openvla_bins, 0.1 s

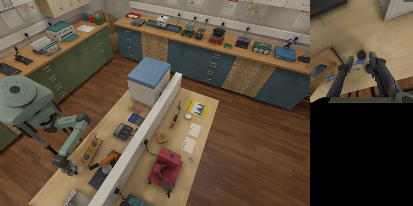R -661 556 1259, 0 64 77, -73 53 -44, 42. Base. Camera 1384, 1 -64 -77

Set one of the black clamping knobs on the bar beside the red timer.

128 130 130 128 128 128 90 128 128 128
